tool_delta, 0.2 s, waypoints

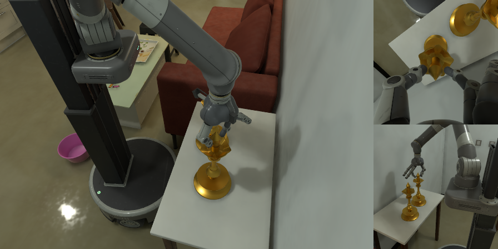R 74 646 519, 0 100 0, 76 0 65, 40, tips 0 -33 176, 30 122 160, 0 31 178, -30 124 157. Base. Camera 1672, -3 74 67, 100 4 0

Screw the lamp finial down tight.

R500500500500500450501t500500500i500503497m500499500r500500500 B500500500
